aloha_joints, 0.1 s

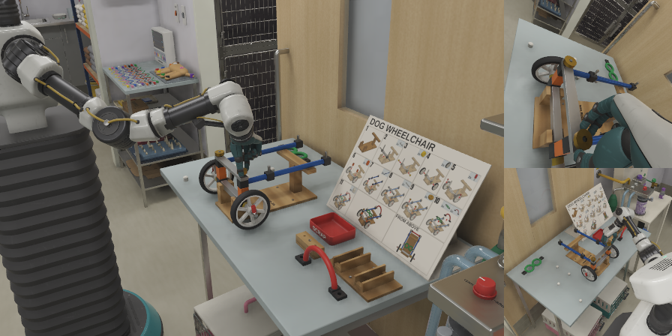R joints 41 49 60 73 -98 -70, 481 -522 174, 0 0 -100, 56 83 0, 27, tips 15 25 124, 24 68 126, 7 67 126, -10 40 66, -22 39 59. Torso joints 436. Base. Camera 0 -1630 734, 38 82 -42, 90 -44 -5
[0.718, 0.847, 1.051, 1.277, -1.714, -1.227, 0.28, 0.015, 0.025, 0.124, 0.024, 0.068, 0.126, 0.007, 0.067, 0.126, -0.010, 0.040, 0.066, -0.022, 0.039, 0.059, 0.436, 0.000, 0.000, 0.000]

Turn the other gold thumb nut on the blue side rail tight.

[0.711, 0.850, 1.059, 1.279, -1.710, -1.214, 0.22, 0.015, 0.028, 0.124, 0.024, 0.065, 0.125, 0.007, 0.065, 0.126, -0.010, 0.040, 0.066, -0.021, 0.039, 0.059, 0.436, 0.000, 0.000, 0.000]
